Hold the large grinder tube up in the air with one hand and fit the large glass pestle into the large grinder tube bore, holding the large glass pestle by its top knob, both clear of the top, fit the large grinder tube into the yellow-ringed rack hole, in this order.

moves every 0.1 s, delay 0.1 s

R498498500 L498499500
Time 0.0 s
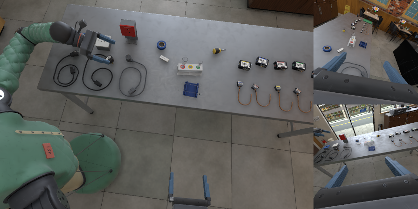C572 R530669235508540591600499492110e472732108 L448673368590541485489488401110e303718423

R498497500 L498498500
R498493500e502492500 L499493500e502496500
R499486500e502485500 L499487500e502489499
R498480500e501479500 L498481500e501483499
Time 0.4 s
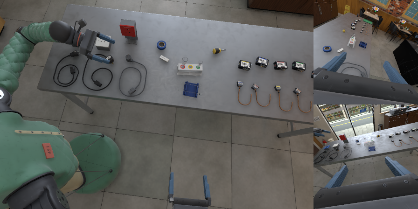C572 R530668235508540591600499492110e473731108 L448671368590541485489488401110e304718423

R498476500e502475500 L498476500e502480500
R498472500e504472499 L498472500e504478501
R499471500e506471499 L499471501e505477501
R499475500e504474500 L499475501e504480501
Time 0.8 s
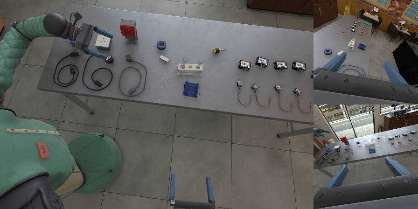C572 R530657235508540591600499492110e473721108 L448661368590541485489488401110e304708423

R498478501e502477500 L499478500e502481500
R498479500e501478500 L498480500e501482499
R498477500e502476500 L498478500e501480500
R498476500e503476500 L498477500e502481500
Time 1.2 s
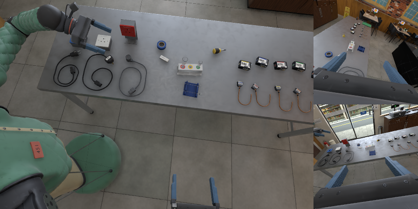C572 R530648235508540591600499492110e473712108 L448652368590541485489488401110e304699423

R498478500e502478500 L498479500e502482499
R499479500e501478500 L498479500e501482499
R498478500e502476500 L498478500e502480500
R498477500e502476499 L498478500e502481500
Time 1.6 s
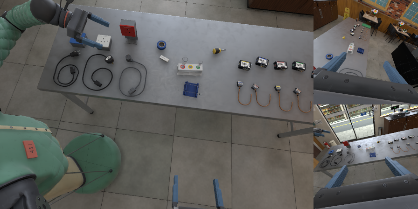C572 R530639235508540591600499492110e473703108 L448643368590541485489488401110e304690423

R498478500e502477500 L499479500e502482500
R498478500e502477500 L499478500e502481500
R498477500e502476500 L498477501e502480500
R498479500e501478500 L498480501e501482499
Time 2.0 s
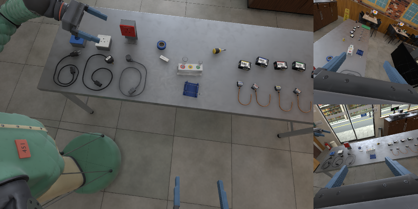C572 R530630235508540591600499492110e473694108 L448634368590541485489488401110e305681423

R498483500e499481500 L498484500e499484498
R498489501e499486500 L498489500e499489498
Le501496499
R498498500
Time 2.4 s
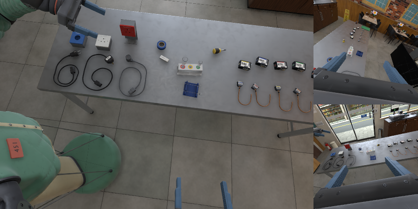C572 R530624235508540591600499492110e472687108 L448628368590541485489488401110e303674423

hold
R499497500
L498498500
R498499501500500500496 L499499500500500500495
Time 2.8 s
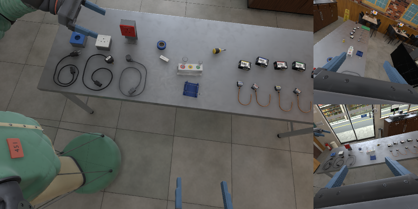C572 R530624235508540591600499492110e472687108 L448629368590541485489488401110e303674423

R500503506500498499500 L504504502
R503510514499495499488 L511512504501501500484
R508520524498491499500 L522522507
R512528533498488498493 L531530510502501500490
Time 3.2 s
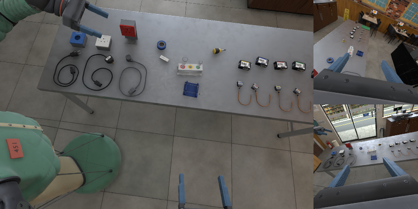C572 R531628239503541591600498497098e474686108 L452632369590542485488489401094e305676422

R514534539497486498500 L537537511502501501500
R514536541497485498492 L539539511502502501490
R511532536497486498500 L534535510
R508526530498488498500e529471510 L527529509502501500500
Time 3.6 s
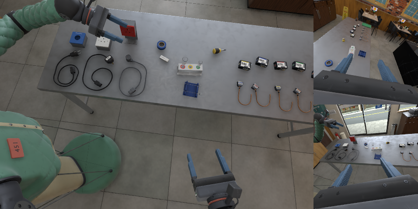C572 R538643256485545588598496518083e484678112 L468649373589543484486491401074e315686419

R507524528498489498493e530464510 L524526507502501500490
R508523525498490498500e526489521 L524524507502501500500
R509523525499491498500e523520537 L525525507
R510524527499490498492 L525526508501501501490
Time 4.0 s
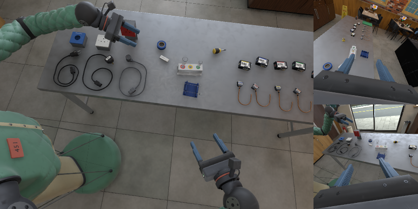C572 R542654267472548583594495534076e495668117 L480660376588544483484494401064e322692416

R512527531498489498500 L529529509502501501500
R513532537497486498493 L535534511502501501494
R514536541497485497500 L539539512502501501500e530512491
R515537542497484497492 L540540512502502500500
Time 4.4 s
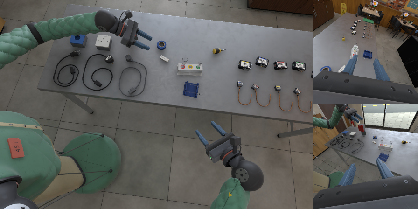C572 R548668281458551575586494551061e505680137 L495675380587546483483495402048e331697412

R515537541496484497500 L540538510502501500500
R515539542496484497493 L540538509502501500500
R516538542497484497500 L540536508502501500500
R516538541497484497494 L539535507
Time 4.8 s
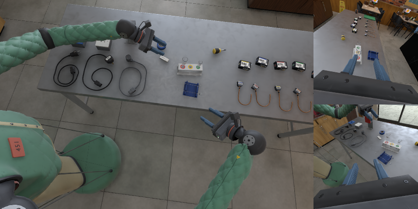C572 R555683297445555563572494569046e514689164 L511690384586547482480498402048e343702408

R516538541496484497500 L537532506501500501500
R516539540496485497500 L532528506501500501500
R514539539497486497500 L525520505501500500500
R511539539497486497500 L516514503
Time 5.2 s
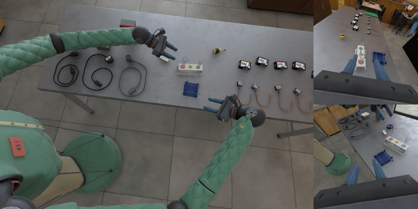C572 R563701315434560545554496584040e520689193 L527705387586548481479499402048e356705403

R508538536497486497500 L508506501
R506539536497486497500e504478575 L503502501501500500500
R505537532497488497500e501475573
R506533529498489497500e495475575
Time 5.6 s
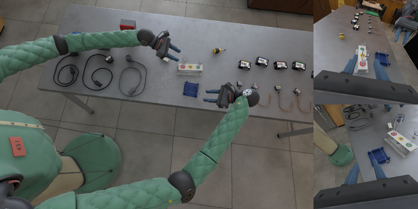C572 R568720333427563526532499595040e522684221 L533710388586548482479500402048e360706401

R504527523498492497500
R501517515499495498500
R500509507499497498500
R499504502 L499498498
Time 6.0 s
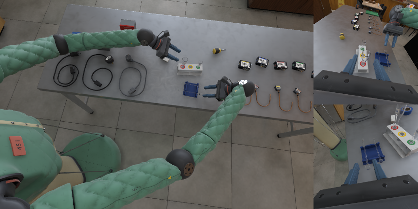C572 R570730342426565516521500598040e521677242 L533710388586548482479500402048e361706401

R499500500
hold
hold
R498499499 L499498500
hold
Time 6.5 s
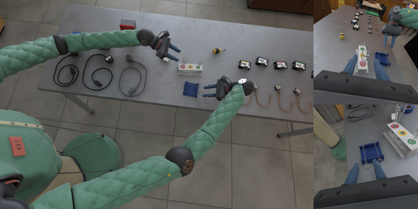C572 R570731343426566515520500598040e521676245 L533710388586548482479500402048e360706401

R497500499 L501500499
R496503499501499500500 L504504497
R495509499 L508508496
R494514499 L512512496
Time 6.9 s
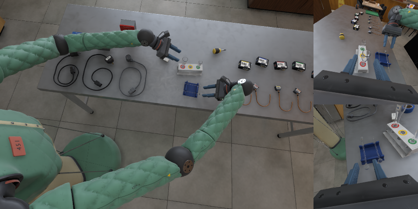C572 R570732343426566515520500598040e520677245 L534711388586548482479500402048e361706400

R493516499 L515514496
R493516499 L516515496
R493513499 L515512495
R493509500500500500500 L513510496500500500500
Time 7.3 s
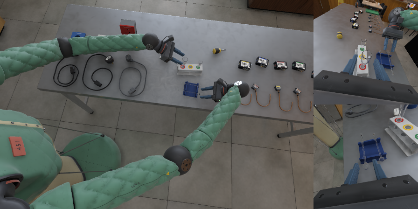C572 R568739343426566515520500598040e519679246 L540717386586548482479500402048e367708397

R495505500 L510506497
R496503500 L506504498
L502502499
R497499499
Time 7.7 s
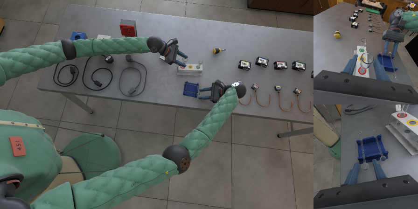C572 R567743343426566515520500598040e518681247 L545721385586548482479500402048e371708395

R497498498500500500460 L499498499500500500477
hold
hold
hold
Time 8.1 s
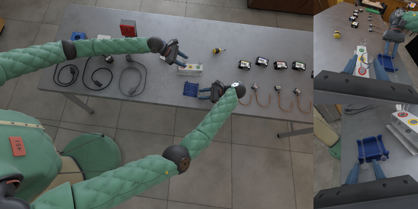C572 R566744343426566515519500598038e518681246 L545721385585549482479500402048e372709394

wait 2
L499499499500500500496
hold
L498498499
hold
L498498499
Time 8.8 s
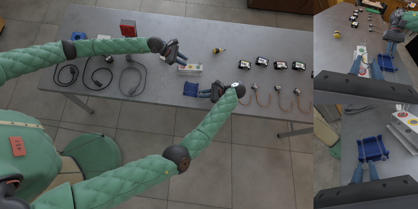C572 R566744343426566515519500598018e518681247 L545721385585549482479500402028e372709394

hold
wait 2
R498496499 L499495499
R498493499 L499492499
R498487499 L499487500
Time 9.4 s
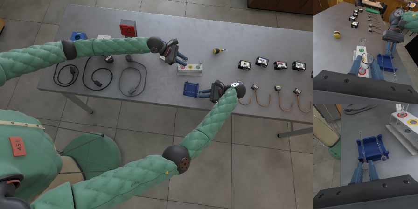C572 R566743343426566515519500598018e518681246 L545720385585549482479500402028e371709395

R497482499 L498483500
R498476499 L498479500
R498471500 L499477499
R499470500 L499478500
